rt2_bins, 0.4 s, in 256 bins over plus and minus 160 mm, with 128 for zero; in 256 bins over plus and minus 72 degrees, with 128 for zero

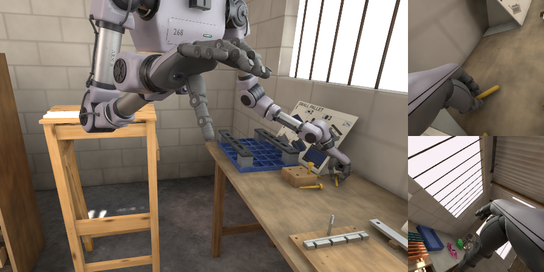R 485 -288 425, 83 -6 -56, 56 16 81, 96, tips 15 -12 123, 26 105 124, 5 106 125, -16 106 122, -40 102 103. L 441 504 16, 3 -6 -100, -93 -38 0, 7, tips 14 -35 125, 21 -57 126, 5 -57 125, -11 -40 66, -27 -38 60. Base. Camera 690 -540 482, -68 67 -31, 69 72 3

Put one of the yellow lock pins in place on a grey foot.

0 128 128 128 128 128 128 0 128 128 128 128 128 128 128 128 128 128 128 128 128 128 128 105 127 173 159 125 107 255 130 115 123 127 132 126 128 133 125 128 128 125 128 128 125 128 128 128
